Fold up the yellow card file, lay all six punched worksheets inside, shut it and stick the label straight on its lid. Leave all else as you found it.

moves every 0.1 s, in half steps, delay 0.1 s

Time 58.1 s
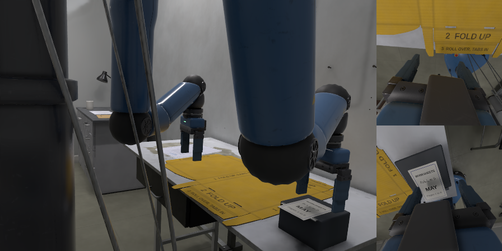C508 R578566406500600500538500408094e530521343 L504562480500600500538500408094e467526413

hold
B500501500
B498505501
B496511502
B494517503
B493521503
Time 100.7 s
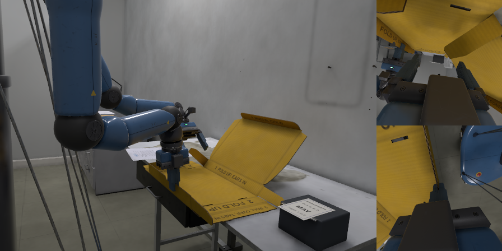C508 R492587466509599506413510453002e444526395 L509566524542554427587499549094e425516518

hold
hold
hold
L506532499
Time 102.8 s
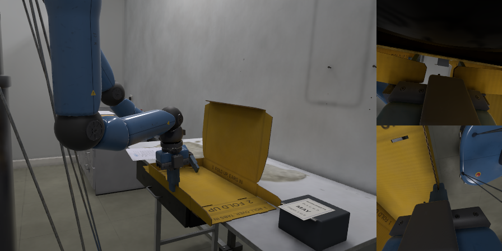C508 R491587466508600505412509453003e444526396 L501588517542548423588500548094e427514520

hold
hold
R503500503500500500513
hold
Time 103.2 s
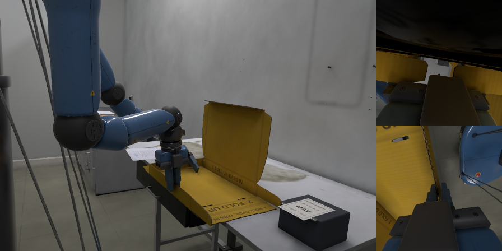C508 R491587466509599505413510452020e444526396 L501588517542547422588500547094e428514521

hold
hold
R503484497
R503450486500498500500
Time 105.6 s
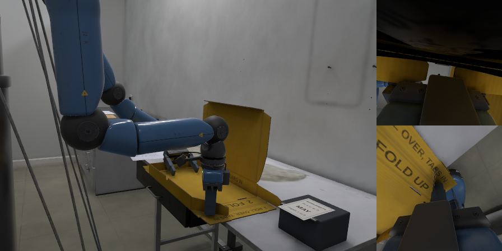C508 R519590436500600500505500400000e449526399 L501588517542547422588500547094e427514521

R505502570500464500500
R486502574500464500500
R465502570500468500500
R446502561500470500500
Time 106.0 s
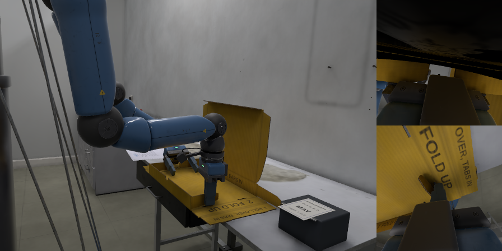C508 R516590451500600500532500405000e453526403 L501588517542546422588500547094e427514521

R437502545500474500500
R435502526501480502500
R450502511501486502500
hold
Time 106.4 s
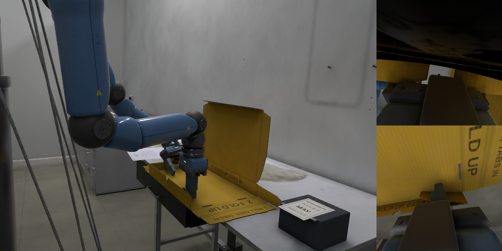C508 R503589458501600500547500412000e448526400 L501588517542546422588500547094e428514521

R496502502
hold
hold
R535474495
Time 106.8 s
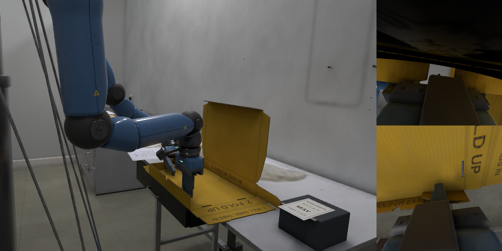C508 R503589458501600501547500412000e447526400 L501588517542546422588500547094e427514521

R568448492
R586446491507502497500
R588460486515502494500
R588476481523504488500
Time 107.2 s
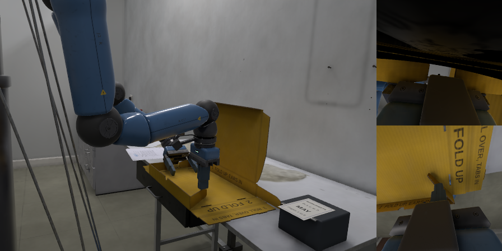C508 R519579455503600506547504412000e454526403 L501588517542546422588500547094e427514521

R588488481529504485500
R586492477530504485500
R587490479532506484500
R589492485532506484500
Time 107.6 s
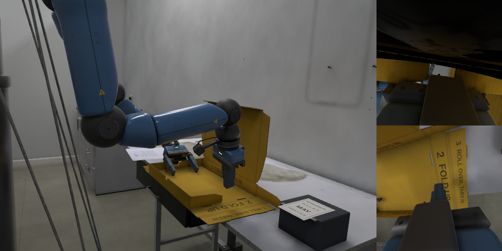C508 R538576450515594529545520413000e456525402 L501588517542547422588500547094e427514521

R593494492530504483500
R595496507518502490500
R595500522
R598502534
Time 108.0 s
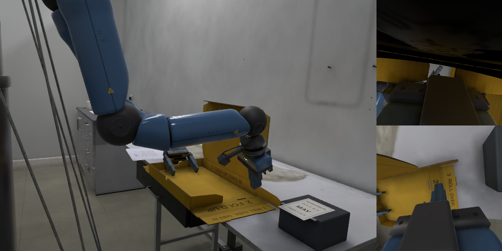C508 R558574450522588543545529416000e469523404 L501588517542547422588500547094e427514521

R597506538
R590514537
R575528531
R538554516
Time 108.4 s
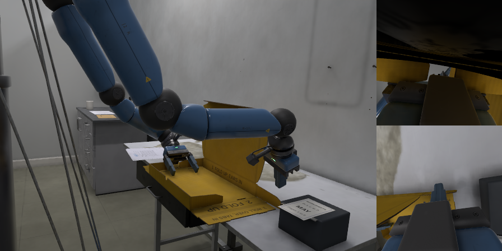C508 R577577457522588542545529416000e489513410 L501588517542547422588500548094e427514521

R497574499497500499500
R452556480488500499500
R417524471479500498500
R405508487478498499500
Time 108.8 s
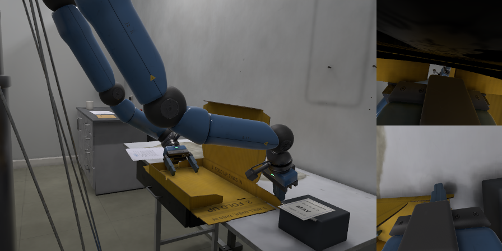C508 R568587454523591535546522414000e481518409 L501588517542547422588500548094e427514521

R405508511476498500500
R412508539475500498500
R423506562479500496500
R447504582489500490500
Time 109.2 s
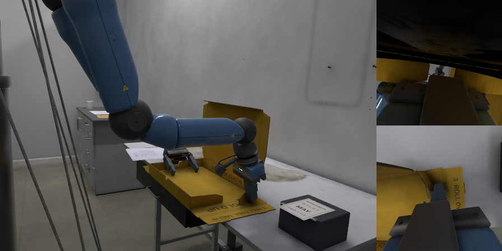C508 R549588461525595519547506412000e466523409 L501588517542547422588500547094e427514521

R470504592498500486500
R496502585503500486500
R513500571503500488500
R512502543
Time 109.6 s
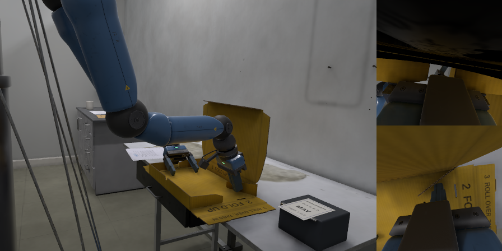C508 R546588478536591519547500412000e466522415 L501588517542547422588500547094e427514521

R503496512500498500500
R486468478497498508500
R469442455494500516510
R463442440494500520506
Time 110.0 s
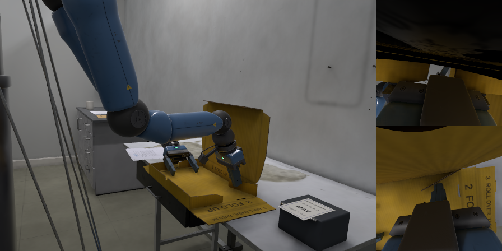C508 R543581475531593518547501412000e464523413 L501588517542546422588500548094e427514521

R465454430497498523509
R471476419508496527500
R473494409514496531513
R473502405516496532500
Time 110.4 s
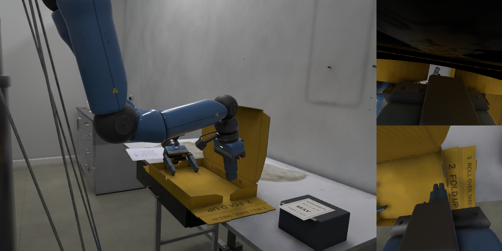C508 R535574457512597522548514413012e459525405 L501588517542546422588500547094e427514521

R475502404518494531509
R475502404517494530500
R474504406517496530505
R477512414517496530500
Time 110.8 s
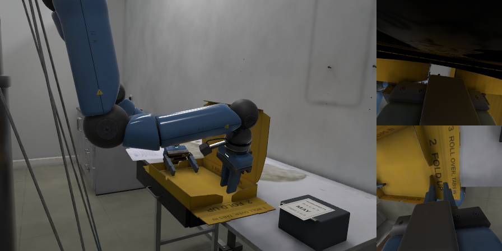C508 R529574435490593536545537419026e457525399 L501588517542546422588500547094e427514521

R481526421517496528500
R485550437518496521500
R490574452520498515500
R494586461521500513500
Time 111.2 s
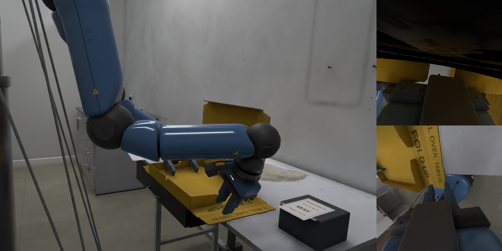C508 R525584421474583550539556427026e462525396 L501588517542547422588500548094e427514521

R496584467518500512500
R498552481510500507500
hold
R501502502
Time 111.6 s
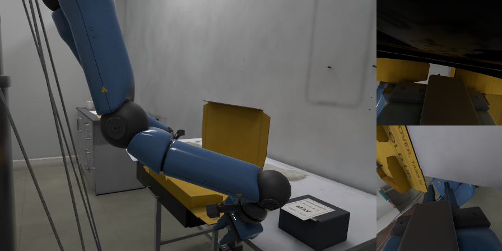C508 R524596416470576557536565433026e468523393 L501588517542547422588500548094e427514521

hold
hold
hold
R503504503
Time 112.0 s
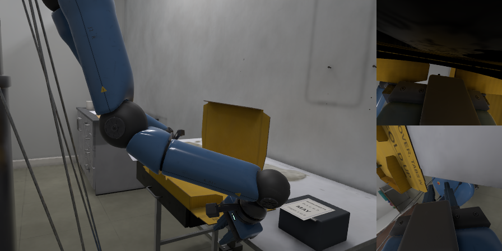C508 R524596416470577557536564432026e468523393 L501588517542547422588500547094e427514521

R504504505
hold
hold
hold
R489522520
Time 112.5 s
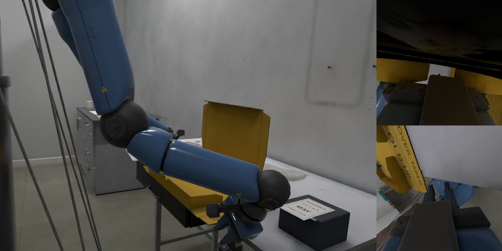C508 R524596416470577557536564432026e468523393 L501588517542547422588500548094e427514521

R479534536501502502500
R482504528
R494464516500500500505
R497444512
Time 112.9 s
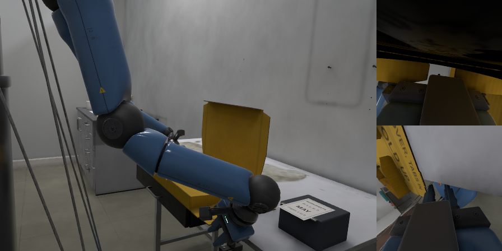C508 R521597421470576557536564432025e464524395 L501588517542547422588500548094e427514521

R495440518500500500519
R490442526
R487448536501500502523
R493460549
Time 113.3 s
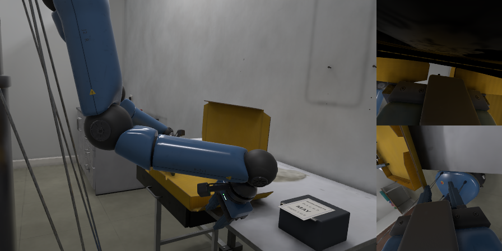C508 R519585425471577557536564432051e457525396 L501588517542547422588500547094e427514521

R502470560500500500508
R509482561
R513494560
R512504552
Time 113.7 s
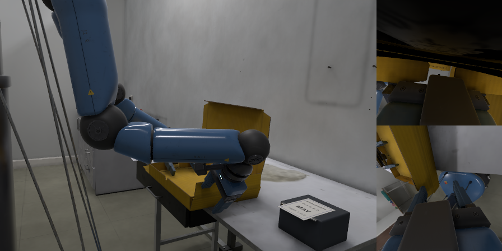C508 R519579436470577556536564432066e458525398 L501588517542547422588500547094e427514521

R506510543501500502489
R497514538
R492514536500502500477
R490514531
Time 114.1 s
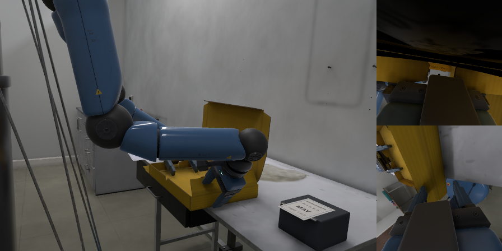C508 R519580445470577557536564432065e458525399 L501588517542547422588500547094e427514521

R492516526497502499475
R495518518492502497500
R497520512483500492497
R498522510475500487500
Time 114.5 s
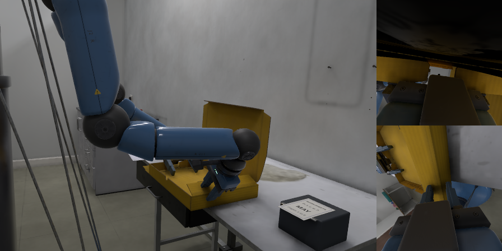C508 R517582449471578555537562431031e456525400 L501588517542547422588500547094e427514521

R499526507469502485500
R500526504467500484500
R501524502466500482500
R502522499466500482500
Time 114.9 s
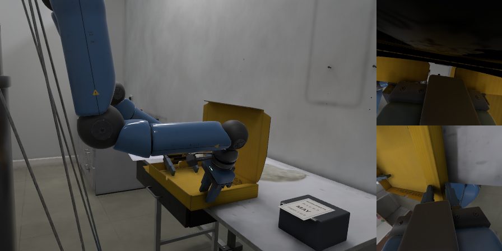C508 R516585450481591536543541419032e453526400 L501588517542547422588500547094e427514521

R503522497464500483500
R502524495464502483500
R505524496467500484500
R503524497472500486500
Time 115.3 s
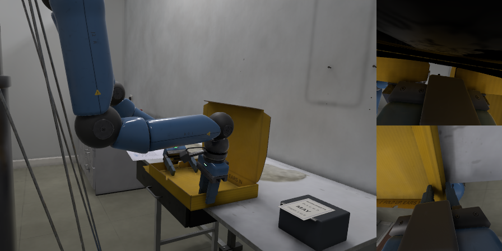C508 R516587450494599513546514412031e452526402 L501588517542547422588500547094e427514521

R503522497478500490487
R504516494484500494500
R505510491492500497477
R507506490495500498500
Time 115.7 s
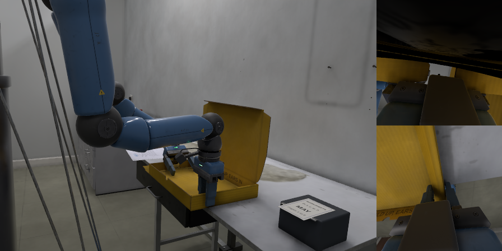C508 R517590450500600500547500412027e453526403 L501588517542547422588500547094e427514521

R505504491492500497500
R506502489483500492500
R507498490476500491500
R505496491475500489500
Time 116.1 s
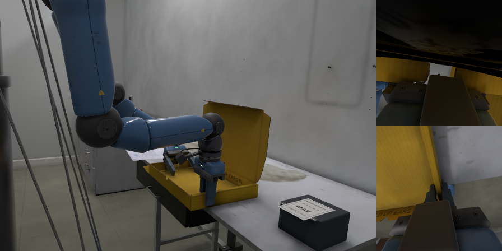C508 R517589448502600498547497412014e453526403 L501588517542546422588500548094e427514521

R505494496478500490500
R505494496486500493500
R505496498491500495494
hold
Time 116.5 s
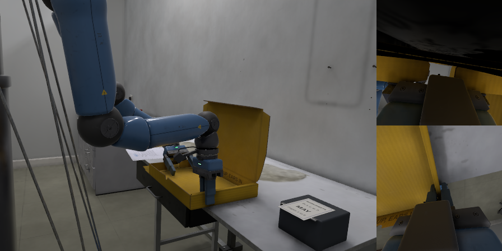C508 R518589447506599489546487412014e453526404 L501588517542546422588500548094e427514521

hold
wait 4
R504508498
R504516498
R504520498
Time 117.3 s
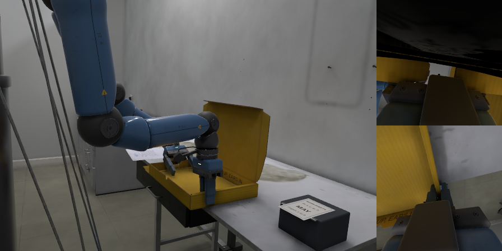C508 R518589447506599489546487412014e453526404 L501588517542547422588500548094e427514521

R504526498494500496510
R505520498495500498505
R505512496
R505510496
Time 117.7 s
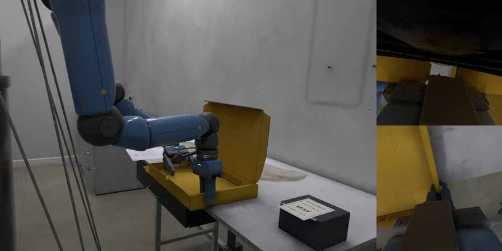C508 R518590447506599489546488412019e453526404 L500588517542547422588500547094e427514521

R503502503
R502492505505500502500
R502484505512500508500
R501482506517500510500
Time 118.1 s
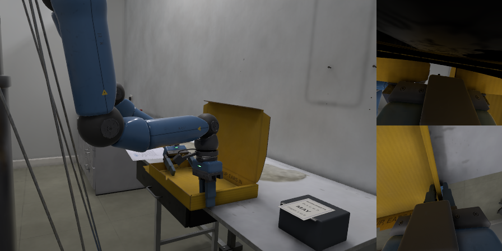C508 R518589447505599491546490412019e453526403 L501588517542547422588500548094e427514521

R501484506517500508500
R502492504509500505500
hold
R502502504
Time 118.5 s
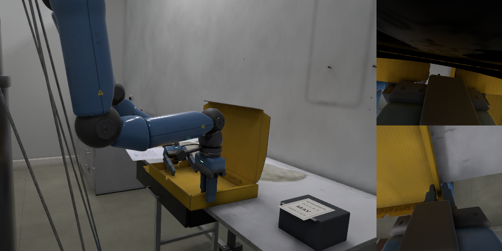C508 R517586448500600500547500412019e452526402 L501588517542547422588500548094e427514521

R502502504501500502489
hold
hold
hold
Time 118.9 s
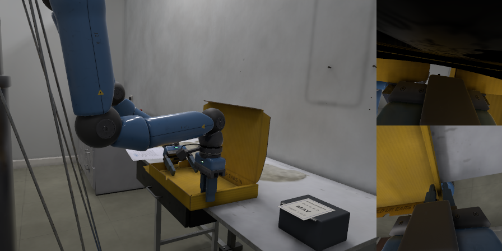C508 R517586448500600501547501412011e452526402 L501588517542546422588500548094e427514521

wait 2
R503504501
R503512501
R503522501
R503532501
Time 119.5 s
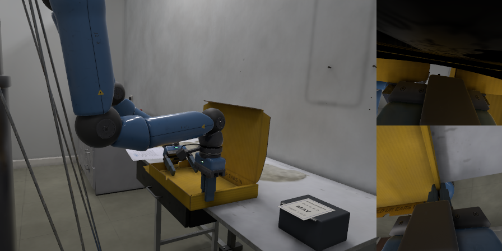C508 R517586448500600501547501412009e452526402 L501588517542547422588500547094e428514521

R503538501498500501500
hold
hold
hold
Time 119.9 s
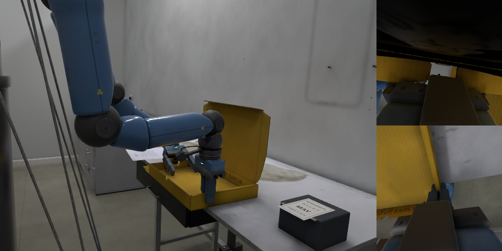C508 R517588448501600500547500412010e453526402 L500588517542547422588500547094e428514521

R502526499499500503503 L507502486503500503489
R502520499499500503508 L509476476503502503460
R502516499 L509434490503502501460
R502510499501500502513 L498408510504500498460
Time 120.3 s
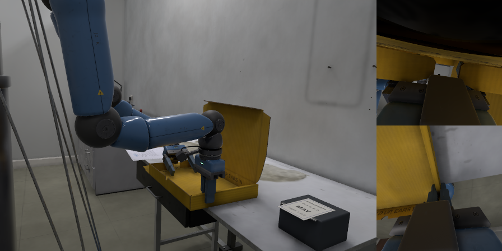C508 R517588448500600500547500412017e452526402 L501584514541548422589501546094e421519514

R501494502500500500500 L483420521509502496500
R498486501 L468446527516506491460
R496478502 L459472536525508487461
R499468503 L456490539530508485500
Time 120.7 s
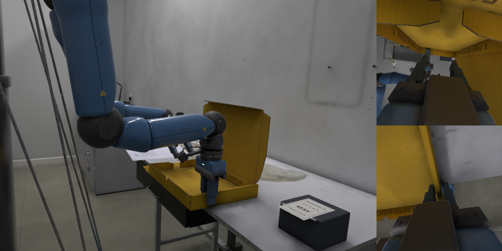C508 R518587448500600500547500411023e452526402 L497569519541554427589492544054e413522509

R500460504 L456498539530510485500
R500456509500500500497 L456498539532510484500
R496468526 L456498539533510486500
R494484542 L456498539533510486500
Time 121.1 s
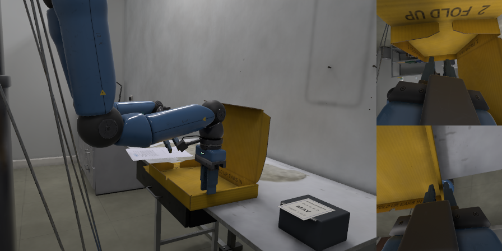C508 R517578450500600500547500411023e453526403 L487568528544566439590471533027e405524505

R495494553 L457498541532508484500
R494498557501500502492 L459500540530508485500
R494498557 L461504535529512485500
R494500557500500500497 L463510529527516486500
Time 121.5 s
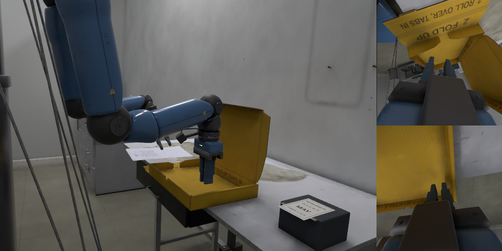C508 R516577462500600500547500412012e458524409 L477568537548573453587454517027e400526500

R493500558 L463516525519524487500
R493500558 L464522522510530489500
R494500557 L467528519506534489500
R494500555502500499491 L468532516506536489500
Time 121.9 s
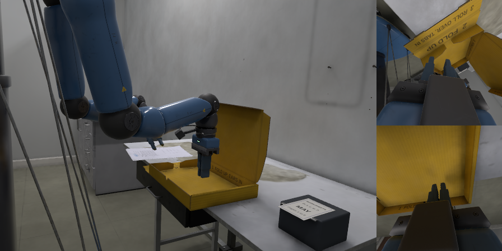C508 R515577475500600499546500411009e462522416 L469572542547574452583444494027e400525503

R494508546 L467534514506536489500
R497516534 L465532515509534490500
R498522525 L465532515509534490500
R498528521 L468532516507536490500
